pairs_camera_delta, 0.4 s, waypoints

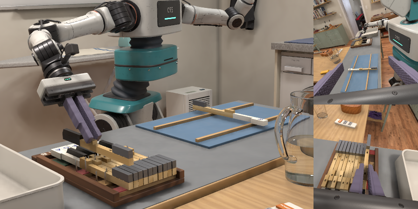R -149 72 1122, 49 78 -40, -76 17 -62, 12. L 357 -485 1947, -51 55 -66, -78 2 62, 128. Base. Camera 423, -3 -98 -22

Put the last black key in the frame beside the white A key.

R: position x=-14 y=+13 z=-10 rotation rx=-0.3 ry=+0.2 rz=+0.5 grip=-11 | L: position x=+0 y=+0 z=+0 | base forward=+0 left=+0 turn_left=+0.0
